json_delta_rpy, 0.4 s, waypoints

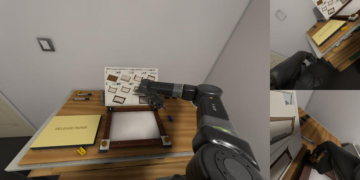R 384 -498 53, -1 -1 -100, -56 -83 1, 11, tips 5 35 122, 24 64 125, 5 60 123, -10 43 56, -22 42 51. L 420 350 136, 0 0 -100, -79 61 0, 51, tips 15 -13 124, 24 -80 126, 6 -80 126, -10 -40 66, -21 -39 60. Base. Head -38 30. Camera 113 -55 534, 63 -53 -57, -61 -79 6

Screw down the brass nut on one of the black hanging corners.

{"right": {"position": {"x": 4.5, "y": -0.5, "z": 0.6}, "rotation": {"roll": 0.4, "pitch": -0.2, "yaw": -0.1}, "grip": 0.17, "thumb": {"thumb_x": -0.1, "thumb_y": -3.1, "thumb_z": -0.2}, "index": {"index_x": -0.2, "index_y": 2.7, "index_z": -0.1}, "middle": {"middle_x": 0.0, "middle_y": 2.7, "middle_z": 0.3}, "ring": {"ring_x": -0.5, "ring_y": -0.4, "ring_z": 0.4}, "little": {"little_x": 0.6, "little_y": -0.7, "little_z": 0.2}}, "left": {"position": {"x": 0.8, "y": -0.4, "z": -0.3}, "thumb": {"thumb_x": -0.1, "thumb_y": 0.0, "thumb_z": 0.0}, "index": {"index_x": 0.0, "index_y": 0.7, "index_z": 0.0}, "middle": {"middle_x": 0.0, "middle_y": 0.8, "middle_z": 0.0}, "ring": {"ring_x": -0.1, "ring_y": -0.1, "ring_z": -0.4}, "little": {"little_x": 0.3, "little_y": 0.0, "little_z": 0.1}}, "base": {"forward": -0.2, "left": 0.1, "turn_left": 0.0}, "head": {"pan": 0.1, "tilt": 0.0}}
